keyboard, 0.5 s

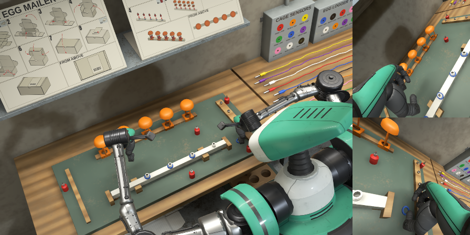R 142 1269 1118, 0 100 -1, -10 1 99, 15, tips 17 26 106, 17 68 107, 6 44 74, -10 40 66, -21 39 60. L -252 1125 948, -1 100 -1, 4 -1 -100, 19, tips 17 -23 106, 17 -70 107, 6 -43 74, -10 -40 66, -22 -39 59. Base. Camera 1306, -6 71 70, 100 9 0

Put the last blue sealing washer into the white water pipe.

R> d1 f16 s7 x1 L> x1
